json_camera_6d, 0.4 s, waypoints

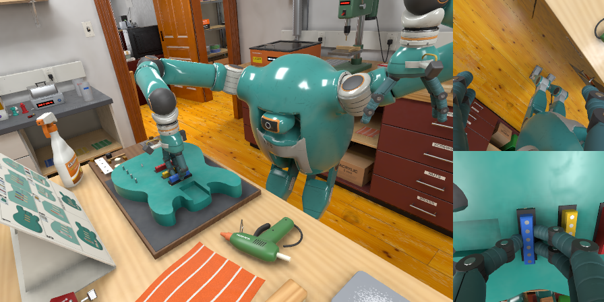R -147 69 851, 9 85 51, -62 -36 70, 9, tips 0 -14 145, 12 12 147, -12 13 146. L 386 -78 608, 11 87 47, -99 3 16, 126, tips 0 75 145, 12 -74 147, -12 -74 147. Base. Camera 1397, -11 -87 -48
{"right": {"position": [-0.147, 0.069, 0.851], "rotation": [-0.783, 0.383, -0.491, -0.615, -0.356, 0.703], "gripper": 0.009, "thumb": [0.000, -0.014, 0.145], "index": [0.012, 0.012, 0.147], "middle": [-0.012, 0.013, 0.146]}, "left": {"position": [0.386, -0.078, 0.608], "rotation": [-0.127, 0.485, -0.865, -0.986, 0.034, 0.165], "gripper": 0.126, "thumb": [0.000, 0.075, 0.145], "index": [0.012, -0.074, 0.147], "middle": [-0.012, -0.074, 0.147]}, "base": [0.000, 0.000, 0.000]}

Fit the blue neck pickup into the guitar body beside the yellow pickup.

{"right": {"position": [-0.146, 0.075, 0.855], "rotation": [-0.783, 0.383, -0.491, -0.615, -0.356, 0.703], "gripper": 0.000, "thumb": [0.000, -0.003, 0.141], "index": [0.012, 0.004, 0.143], "middle": [-0.012, 0.005, 0.144]}, "left": {"position": [0.386, -0.078, 0.608], "rotation": [-0.127, 0.485, -0.865, -0.986, 0.034, 0.165], "gripper": 0.126, "thumb": [0.000, 0.075, 0.145], "index": [0.012, -0.074, 0.147], "middle": [-0.012, -0.074, 0.147]}, "base": [0.000, 0.000, 0.000]}
